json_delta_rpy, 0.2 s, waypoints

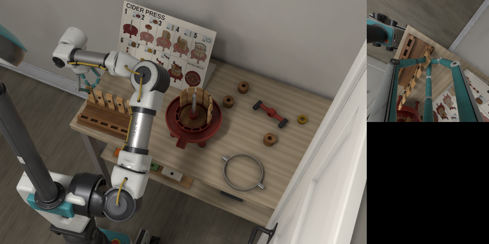R 542 118 131, 0 0 -100, 99 -16 0, 3, tips 0 -11 197, 3 5 198, -3 5 198. Base. Camera -350 -495 1595, 49 12 -87, 23 -97 -1

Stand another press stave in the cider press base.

{"arm": {"position": {"x": -0.4, "y": 0.7, "z": 45.1}, "rotation": {"roll": 0.0, "pitch": -0.1, "yaw": -0.1}, "grip": 0.40, "thumb": {"thumb_x": 0.0, "thumb_y": 39.0, "thumb_z": -20.1}, "index": {"index_x": -45.7, "index_y": -29.1, "index_z": -33.9}, "middle": {"middle_x": 43.8, "middle_y": -28.7, "middle_z": -32.4}}, "base": {"forward": 0.1, "left": -0.1, "turn_left": 0.0}}
